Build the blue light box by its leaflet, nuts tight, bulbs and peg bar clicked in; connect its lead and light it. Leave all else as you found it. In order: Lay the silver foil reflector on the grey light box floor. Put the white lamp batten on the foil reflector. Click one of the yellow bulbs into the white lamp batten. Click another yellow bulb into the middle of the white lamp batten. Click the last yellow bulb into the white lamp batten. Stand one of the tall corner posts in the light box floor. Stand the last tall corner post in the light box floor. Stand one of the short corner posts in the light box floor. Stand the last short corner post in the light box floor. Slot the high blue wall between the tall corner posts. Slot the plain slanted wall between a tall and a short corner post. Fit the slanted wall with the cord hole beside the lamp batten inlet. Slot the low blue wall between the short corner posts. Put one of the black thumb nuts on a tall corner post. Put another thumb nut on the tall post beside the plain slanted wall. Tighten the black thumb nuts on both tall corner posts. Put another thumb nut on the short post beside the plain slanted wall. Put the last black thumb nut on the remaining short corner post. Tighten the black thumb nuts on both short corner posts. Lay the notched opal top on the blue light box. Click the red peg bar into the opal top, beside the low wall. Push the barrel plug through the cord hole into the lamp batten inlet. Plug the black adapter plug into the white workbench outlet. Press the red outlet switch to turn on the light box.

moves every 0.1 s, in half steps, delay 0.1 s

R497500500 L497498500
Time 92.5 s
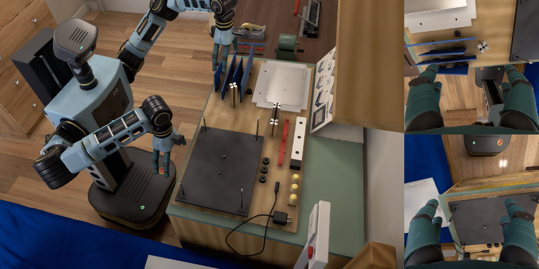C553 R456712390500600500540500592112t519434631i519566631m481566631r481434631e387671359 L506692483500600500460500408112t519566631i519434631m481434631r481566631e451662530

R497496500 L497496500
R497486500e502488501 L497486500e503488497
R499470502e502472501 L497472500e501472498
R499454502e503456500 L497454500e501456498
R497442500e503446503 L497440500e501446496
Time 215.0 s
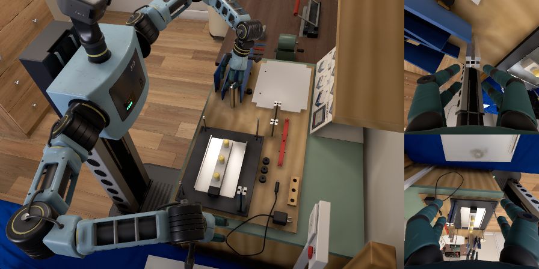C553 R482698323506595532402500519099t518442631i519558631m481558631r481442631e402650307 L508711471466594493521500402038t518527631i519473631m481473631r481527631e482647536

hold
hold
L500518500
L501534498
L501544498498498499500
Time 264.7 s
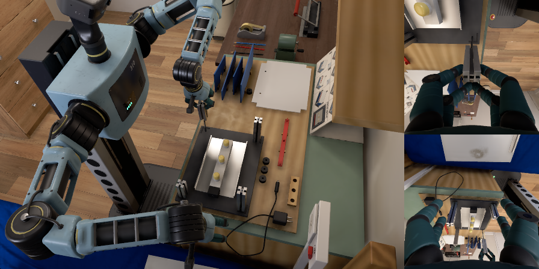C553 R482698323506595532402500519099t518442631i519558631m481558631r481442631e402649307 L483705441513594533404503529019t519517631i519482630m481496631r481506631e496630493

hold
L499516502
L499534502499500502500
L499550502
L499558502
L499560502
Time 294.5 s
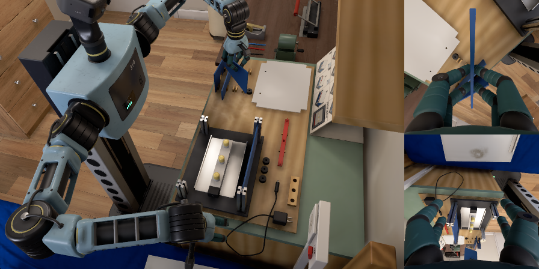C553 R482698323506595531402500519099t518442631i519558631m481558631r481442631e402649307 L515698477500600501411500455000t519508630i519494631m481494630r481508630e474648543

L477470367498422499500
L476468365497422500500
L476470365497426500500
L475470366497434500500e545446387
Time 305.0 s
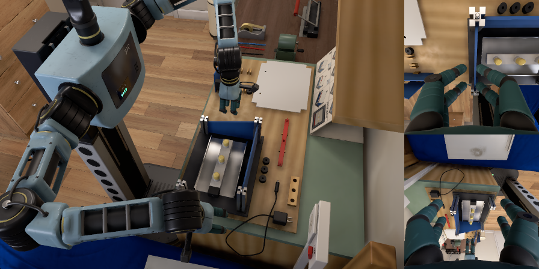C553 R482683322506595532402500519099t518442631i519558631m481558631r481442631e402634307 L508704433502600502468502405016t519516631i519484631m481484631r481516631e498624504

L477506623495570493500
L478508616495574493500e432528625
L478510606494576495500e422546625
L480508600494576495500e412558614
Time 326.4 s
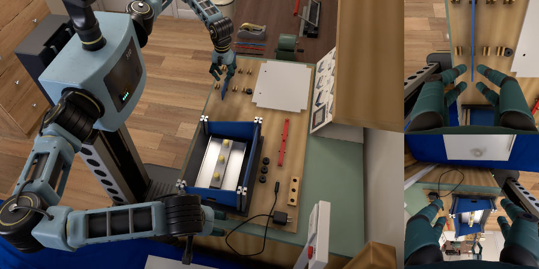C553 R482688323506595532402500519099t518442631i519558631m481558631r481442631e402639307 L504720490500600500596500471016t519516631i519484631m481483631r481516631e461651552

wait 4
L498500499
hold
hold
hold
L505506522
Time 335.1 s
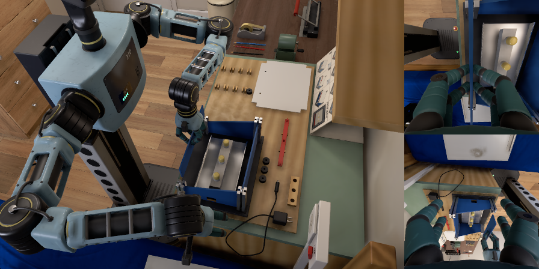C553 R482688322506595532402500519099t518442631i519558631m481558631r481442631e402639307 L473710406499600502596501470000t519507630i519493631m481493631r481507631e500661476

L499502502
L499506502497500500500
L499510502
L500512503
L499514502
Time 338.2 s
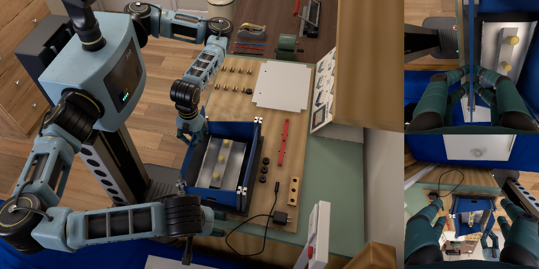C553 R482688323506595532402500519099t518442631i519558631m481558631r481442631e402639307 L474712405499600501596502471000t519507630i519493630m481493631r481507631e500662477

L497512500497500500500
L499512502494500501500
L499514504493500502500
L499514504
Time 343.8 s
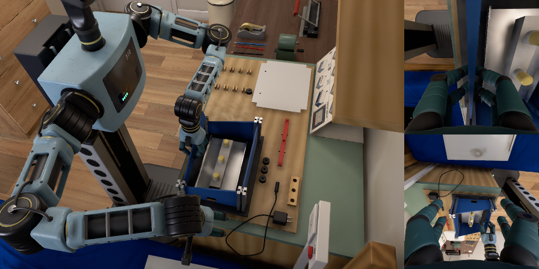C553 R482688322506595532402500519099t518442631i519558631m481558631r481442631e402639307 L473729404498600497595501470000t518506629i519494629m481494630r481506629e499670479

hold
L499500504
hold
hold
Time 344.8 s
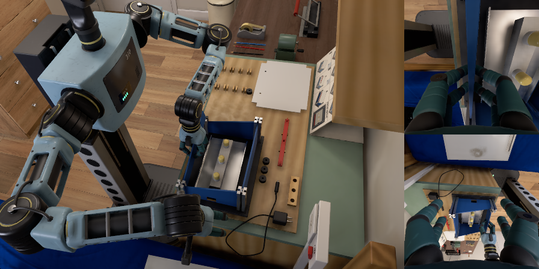C553 R482687323506595532402500519099t518442631i519558631m481558631r481442631e402639307 L474728404498600497596501470000t518507630i519493630m481493630r481507630e499670479

L500500503
L499498504
hold
hold
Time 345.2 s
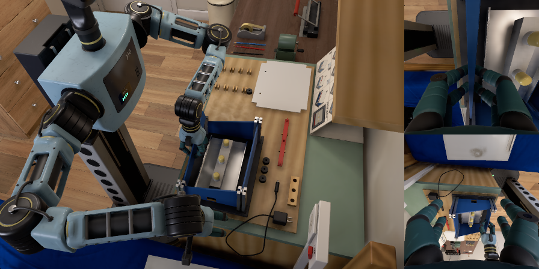C553 R482688322506595532402500519099t518442631i519558631m481558631r481442631e402639307 L474728404497600497596502470000t518507630i519493630m481493630r481507630e499670479

hold
hold
L497498503
L497494503
L497490503
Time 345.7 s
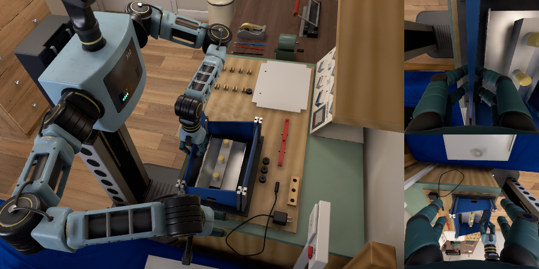C553 R482688323506595532402500519099t518442631i519558631m481558631r481442631e402639307 L474728404497600497596502470000t518507630i519493630m481493630r481507630e499669479

L497486503
L497484503
L497484503497498500500
L499484502496498502500
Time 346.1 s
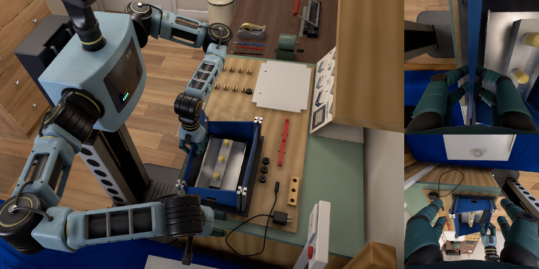C553 R482688323506595532402500519099t518442631i519558631m481558631r481442631e402639307 L473726405497600497596502470000t518507630i519493630m481493630r481507630e499669479

L499486502493498502500
L499488502492500504500
L499488502490500502500
L497488500490500502500
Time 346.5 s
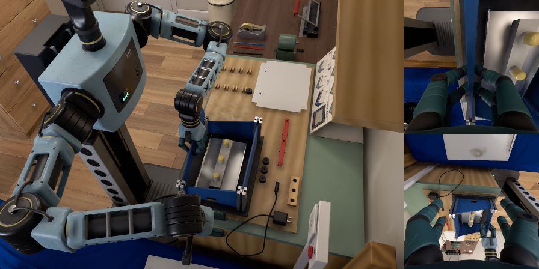C553 R482688323506595532402500519099t518442631i519558631m481558631r481442631e402639307 L473724404496600493596502471000t518507630i519493630m481493630r481507630e499668481

L497488500490498502500
L496488499492498504500
L496488499492500504500
L498488499492500504500
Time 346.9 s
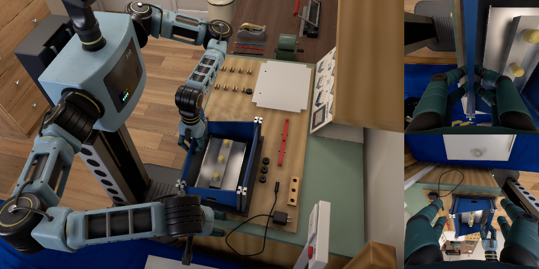C553 R482688323506595532402500519099t518442631i519558631m481558631r481442631e402639307 L473722404494599488596502472000t518507630i519493630m481493630r481507630e499669483

L498488499489500504500
L497488500489498504500
L496488502489498504500
L497488503490498502500
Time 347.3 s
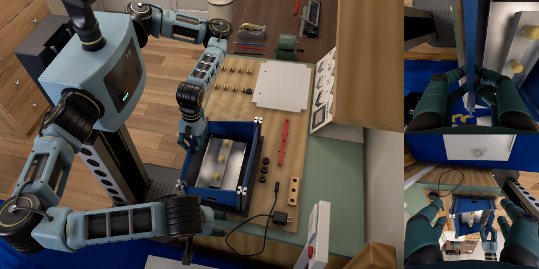C553 R482688323506595532402500519099t518442631i519558631m481558631r481442631e402639307 L473720403492598483596503472000t518507630i519493630m481493630r481507630e499669486

L499488502490500502500
L497486500490500502500
L499486502490500502500
L497488503492500504500
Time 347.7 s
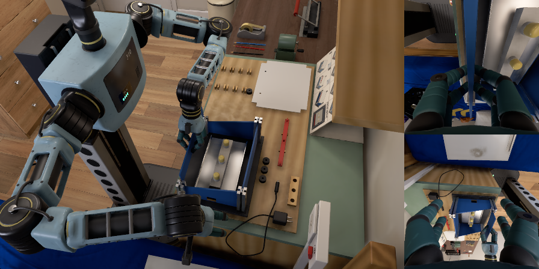C553 R482688323506595532402500519099t518442631i519558631m481558631r481442631e402639307 L473718403491597477596503472000t518507630i519493630m481493630r481507630e499669488

hold
hold
hold
hold
L499500502
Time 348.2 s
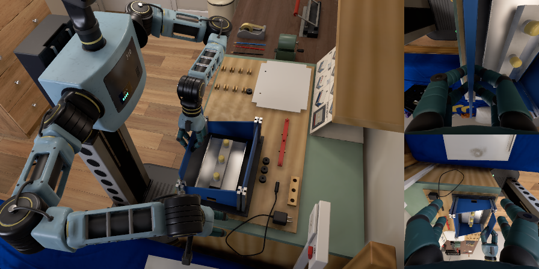C553 R482688323506595532402500519099t518442631i519558631m481558631r481442631e402639307 L472717403489596475596503472000t518507630i519493630m481493630r481507630e499669490

L498500499
hold
L497498497
L497498497
L497498497
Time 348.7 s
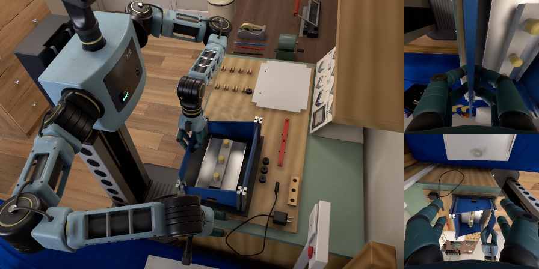C553 R482688323506595532402500519099t518442631i519558631m481558631r481442631e402639307 L472717402489596475596503472000t518507630i519493630m481493630r481507630e499669490

L497500497
L497500497
L497500497
L497498497
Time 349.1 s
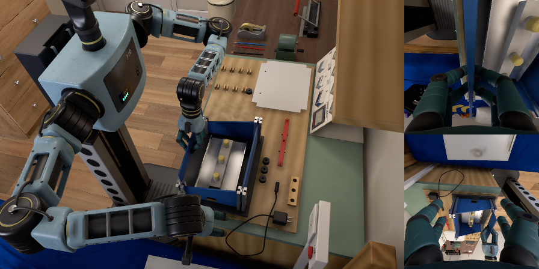C553 R482688323506595532402500519099t518442631i519558631m481558631r481442631e402639307 L472717401489596475596503472000t518507630i519493630m481493630r481507630e499669489

hold
L498498499
hold
L499498502
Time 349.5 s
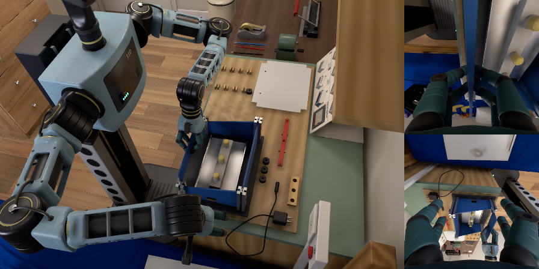C553 R482688323506595532402500519099t518442631i519558631m481558631r481442631e402639307 L472717401489596475596503472000t518507630i519493630m481493630r481507630e499669488

hold
hold
L499500502
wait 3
L499502502497500500500
L500504503494500501500
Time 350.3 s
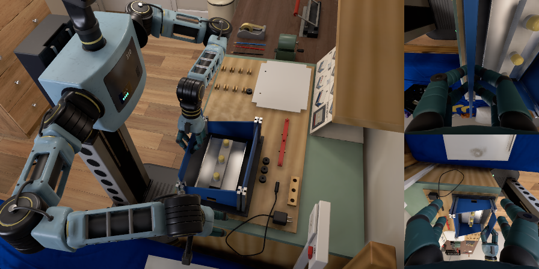C553 R482688323506595532402500519099t518442631i519558631m481558631r481442631e402639307 L472717401489596475596503472000t518507630i519493630m481493630r481507630e499669488

L499508504493500502500
L499510504492500504500
L499512504492500504500
L499512504493500502500
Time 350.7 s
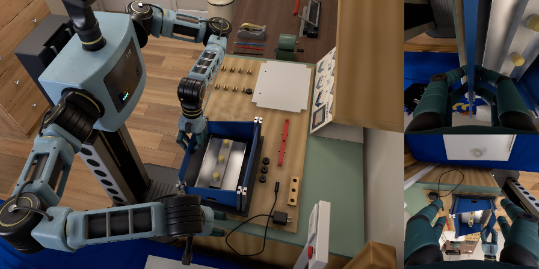C553 R482688323506595532402500519099t518442631i519558631m481558631r481442631e402639307 L472719401488595471596503472000t518507630i519493630m481493630r481507630e499671491

L497512503493500502500
L497512503
L499512502
L499512502
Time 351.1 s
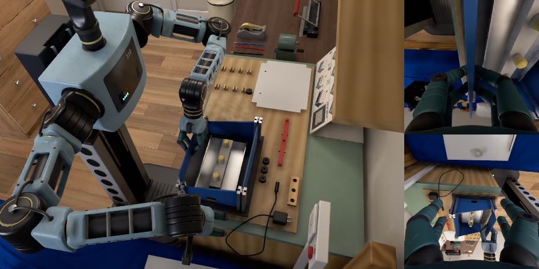C553 R482688323506595532402500519099t518442631i519558631m481558631r481442631e402639307 L472720402487594468596504472000t518507630i519493630m481493630r481507630e498672493

L499512502
L499514502
L499510502
hold
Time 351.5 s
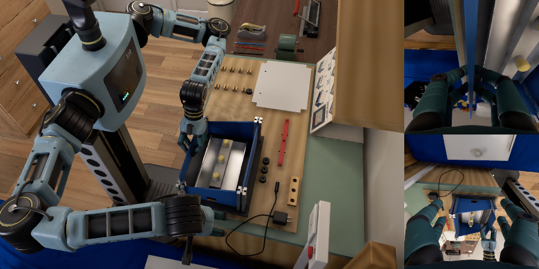C553 R482688323506595532402500519099t518442631i519558631m481558631r481442631e402639307 L472723402487594468596504472000t518507630i519493630m481493630r481507630e498674494

hold
hold
L499516502
L497534503
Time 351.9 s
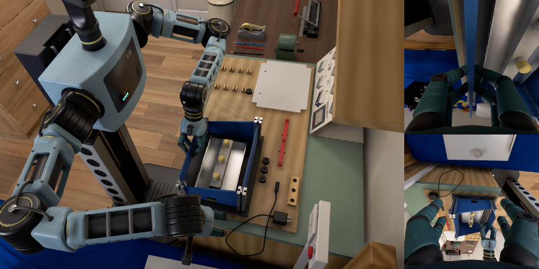C553 R482688323506595532402500519099t518442631i519558631m481558631r481442631e402639307 L472723402487594468596504472000t518507630i519493630m481493630r481507630e498674494

L497548503499500502500
L497550503
L499548502
L497540503
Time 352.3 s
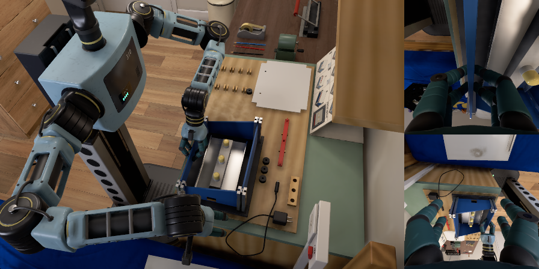C553 R482688323506595532402500519099t518442631i519558631m481558631r481442631e402639307 L472731402486593467596504471000t518507630i519493630m481493630r481507630e496677494

L497528503
hold
hold
hold
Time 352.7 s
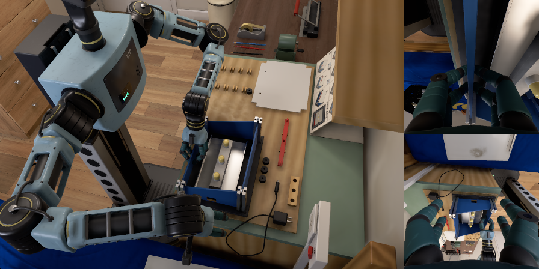C553 R482688323506595532402500519099t518442631i519558631m481558631r481442631e402639307 L472736402486593467596504471000t518507630i519493630m481493630r481507630e495679495

hold
L499502502
L499506502
L499510502
L499510502
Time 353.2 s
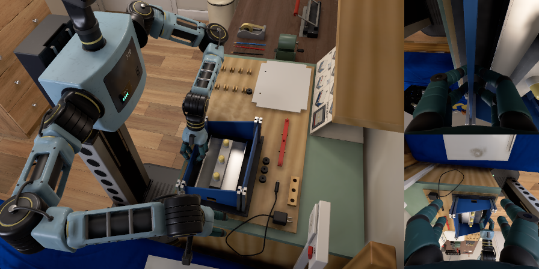C553 R482688323506595532402500519099t518442631i519558631m481558631r481442631e402639307 L472736402486593467596504471000t518507630i519493630m481493630r481507630e495679494

L499512502
L499512502
L499510502
L499498502
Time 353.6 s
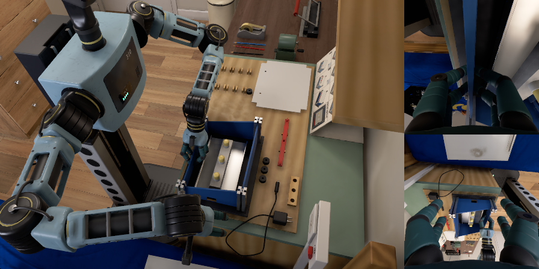C553 R482688323506595532402500519099t518442631i519558631m481558631r481442631e402639307 L472738402486593467596504471000t518507630i519493630m481493630r481507630e495680494

hold
hold
hold
hold
hold
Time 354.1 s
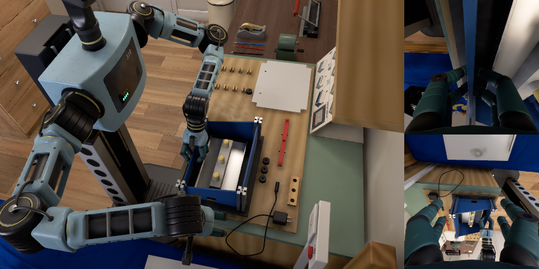C553 R482688323506595532402500519099t518442631i519558631m481558631r481442631e402639307 L472738402486593467596504471000t518507630i519493630m481493630r481507630e495680494

hold
L496498505
L493498505
L488498506
L484500507
L478500508
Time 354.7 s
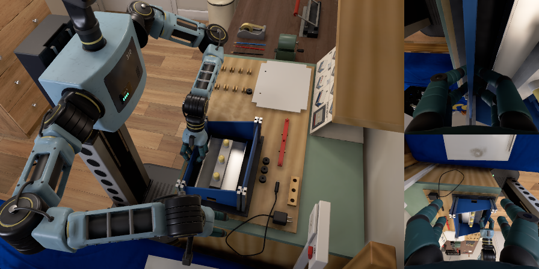C553 R482688322506595532402500519099t518442631i519558631m481558631r481442631e402639307 L472738402486593467596504472000t518508630i519493630m481493630r481507630e495680495

L471500510
L467500512
L467500512
L470500509
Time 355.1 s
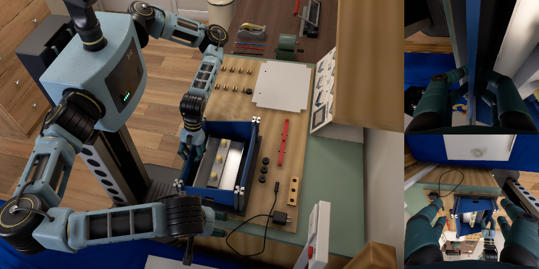C553 R482688322506595532402500519099t518442631i519558631m481558631r481442631e402639307 L469738403487593467596503472000t518508630i519494630m481493630r481507630e494680495

L472498508
hold
hold
L493500505
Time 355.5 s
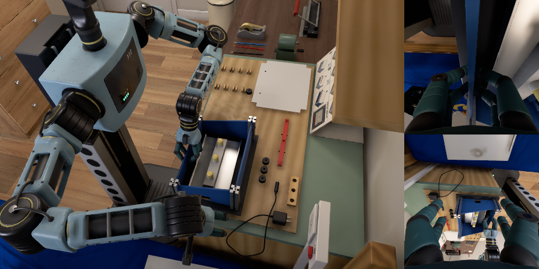C553 R482688322506595532402500519099t518442631i519558631m481558631r481442631e402639307 L467738403487593467596504472000t518508630i519494630m481493630r481507630e494681495

L497500503
hold
hold
hold
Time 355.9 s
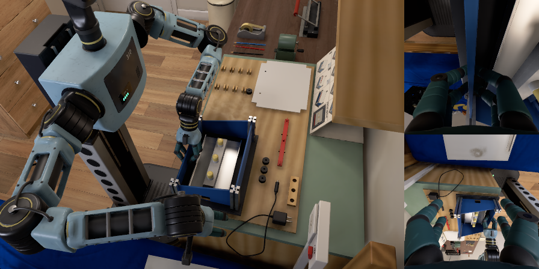C553 R482688323506595532402500519099t518442631i519558631m481558631r481442631e402639307 L467738403486593467596504472000t518508630i519494630m481493630r481507630e494681495

hold
L499498502
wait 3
L497500503t500483491i500524485m500525485r500475485
L497500503498498499500t500497499i500505498m500505498r500495498
Lt500502500i500498500m500498500r500502500
Lt500504500i500497500m500497500r500504500
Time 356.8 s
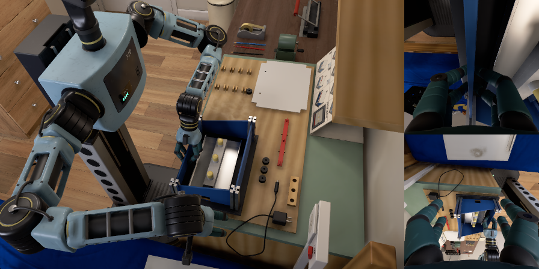C553 R482688323506595532402500519099t518442631i519558631m481558631r481442631e402639307 L467738403486593467596504472000t518508630i519493630m481492631r481508630e494681495

Lt500505500i500494500m500494500r500505500
L499500502t500506500i500493500m500493499r500506500
L499498502t500506501m500495500
L499496502t500506501
